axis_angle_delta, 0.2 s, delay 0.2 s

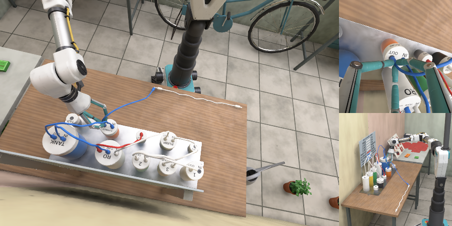R 531 -516 148, 17 31 -93, 46 82 36, 5, tips 0 -10 197, 8 3 199, -7 3 199. Base. Camera 808 -358 909, -36 17 -92, 13 98 13

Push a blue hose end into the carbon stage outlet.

position: -0.3 -0.4 -1.4; rotation: 0.37 0.93 -0.01 0.1; gripper: 0.0; thumb: 0.0 0.2 0.0; index: -0.9 -0.4 -0.3; middle: 0.9 -0.4 -0.3
base: 0.0 0.0 0.0
